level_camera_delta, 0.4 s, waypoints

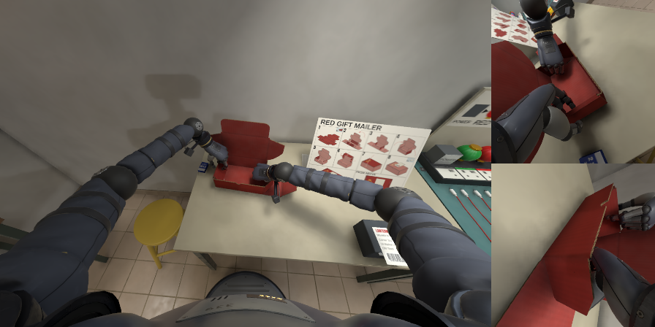R 86 660 462, 25 85 46, -95 13 27, 0, tips 17 34 107, 20 47 104, 7 45 63, -10 45 57, -22 42 50. L -129 595 479, -16 99 4, -97 -16 16, 15, tips 16 -27 123, 16 -70 124, 6 -44 69, -10 -41 61, -21 -40 56. Base. Head 0 50. Camera 1442, 0 76 64, 100 0 0

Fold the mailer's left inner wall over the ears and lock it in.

R504518499499501501500t504524484i503487491m500499500r500498499l500499500 L503504499498501494493t499495500i500506500m500500501r500500500l500500500 B500500500 E500500
